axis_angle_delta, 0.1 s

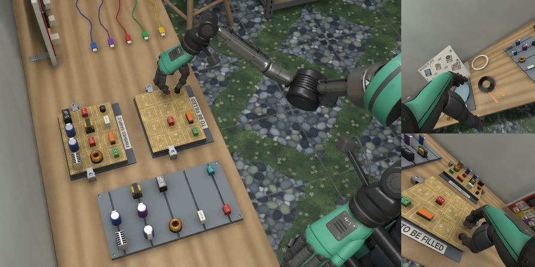R 442 -638 48, 0 -2 -100, 98 -19 1, 20, tips 15 31 122, 24 67 125, 6 66 125, -10 40 66, -21 39 59. L 487 15 279, 0 -1 -100, -100 0 0, 96, tips 15 12 123, 21 -106 124, 4 -106 125, -13 -107 122, -28 -104 102. Base. Camera 832 210 1104, -29 -51 -81, -87 49 1

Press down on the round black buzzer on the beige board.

right position: 0.3 0.0 -2.7; rotation: 0.90 0.37 0.23 0.8; gripper: 2.8; thumb: -0.1 -0.8 0.3; index: 0.0 0.2 0.0; middle: 0.0 0.2 0.0; ring: 0.0 0.0 0.0; little: 0.0 0.0 -0.1
left position: 0.4 -0.5 -0.1; rotation: 0.84 0.54 0.01 0.4
base: 0.0 0.0 0.0
